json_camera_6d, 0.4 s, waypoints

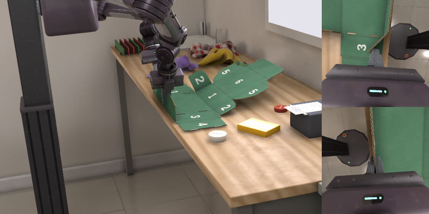R 18 -26 1808, -2 77 64, 97 -13 19, 3. L -5 -111 2009, 19 98 -5, -97 18 -18, 0. Base. Camera 585, -7 -95 -31
{"right": {"position": [0.018, -0.026, 1.808], "rotation": [-0.223, -0.630, 0.744, 0.975, -0.126, 0.186], "gripper": 0.003}, "left": {"position": [-0.005, -0.111, 2.009], "rotation": [0.163, -0.086, -0.983, -0.968, 0.178, -0.176], "gripper": 0.000}, "base": [0.000, 0.000, 0.000]}

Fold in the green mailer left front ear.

{"right": {"position": [0.018, -0.022, 1.810], "rotation": [-0.236, -0.631, 0.739, 0.971, -0.128, 0.201], "gripper": 0.000}, "left": {"position": [0.035, -0.098, 1.960], "rotation": [0.175, -0.083, -0.981, -0.976, 0.118, -0.184], "gripper": 0.000}, "base": [0.000, 0.000, -0.001]}
